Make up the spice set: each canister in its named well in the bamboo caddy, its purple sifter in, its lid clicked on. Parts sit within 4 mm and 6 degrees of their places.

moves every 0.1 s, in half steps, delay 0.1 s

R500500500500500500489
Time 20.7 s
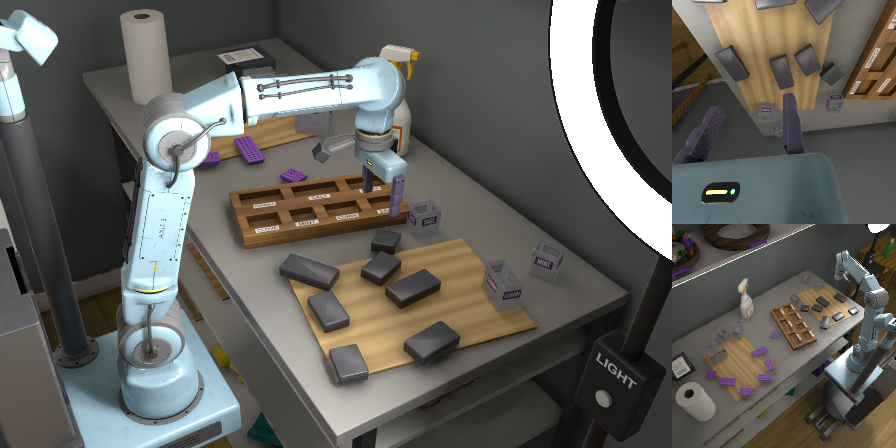C536 R520670500500600500448500585072e443630478

R503498508
R509492521
R518488540
R529486554
R536484571502502498500
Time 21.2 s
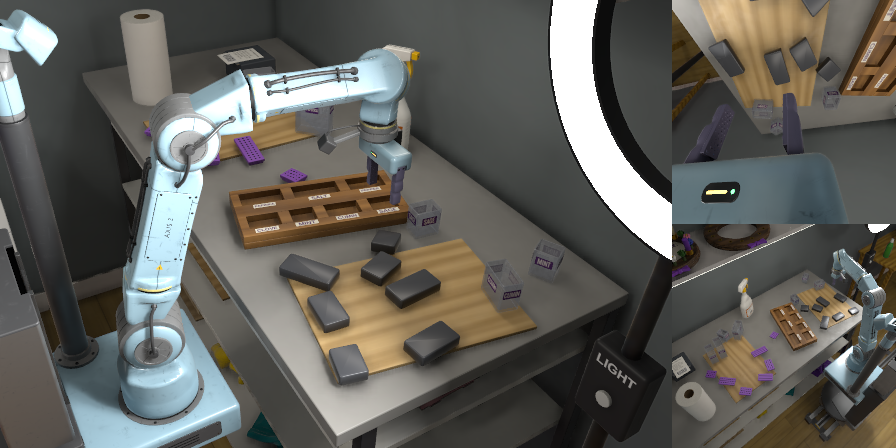C536 R523668506500600500448500586061e446631479

R542484585503504495500
R543484590503504493500
R547490592503504493500
R547496592503504493500
R547502592503504495500
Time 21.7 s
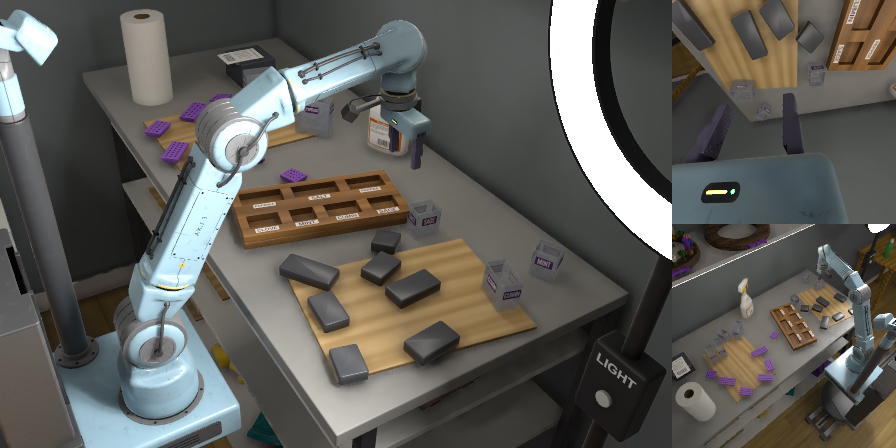C536 R534664529505600502451501587061e462639491

R543512592503506493500
R539526593503506493500
R534542586505506493500
R532558576505504493500
R535568567503504493500
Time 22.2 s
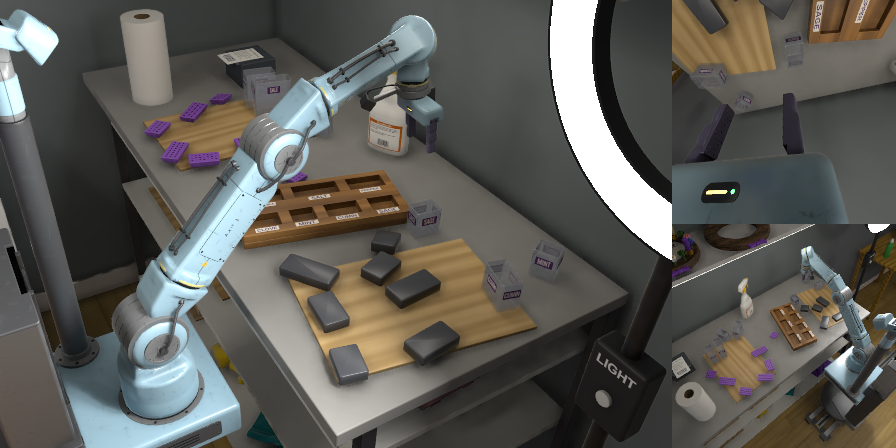C536 R545671554511599505455501590061e478653508

R538574561503504493500
R534582549503504493500
R526588538505504493500
R519594529505504495500
R513598518503504495500
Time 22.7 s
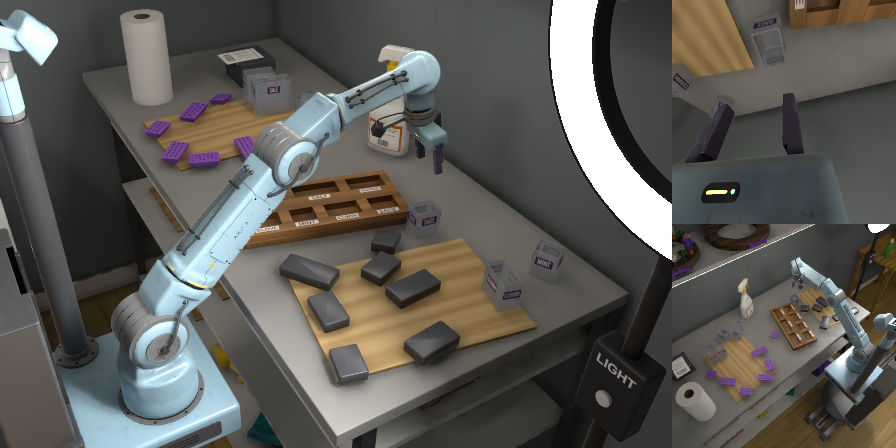C536 R553693568517598507459500591061e482661515

R506590509
R503574504502502498500
R502554502
R500538500
R498522500
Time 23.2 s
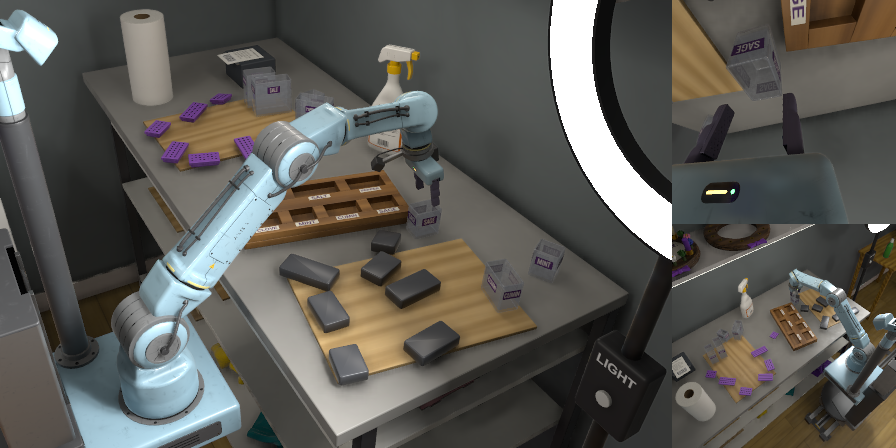C536 R555714570519598508461500592061e483661514

R500510500
R500504500
R500502500
hold
hold
hold
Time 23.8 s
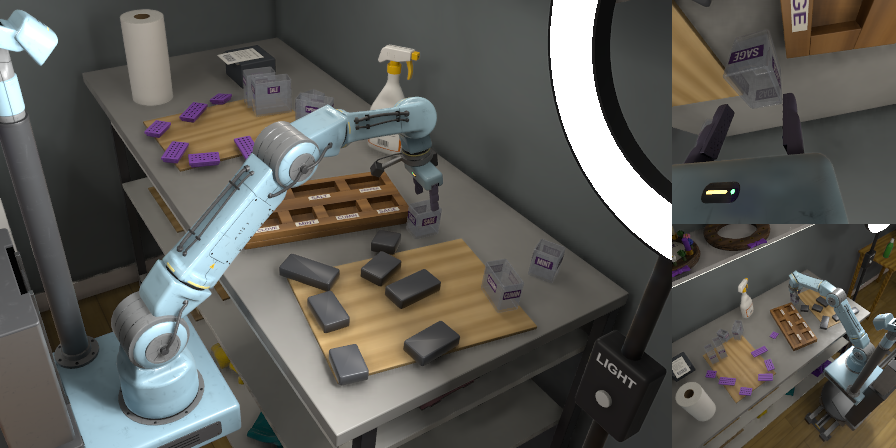C536 R555716570519598508461500592061e483661514

R500508500
R500518500500500498500
R502526500
R500530500
R500534500
R500532500
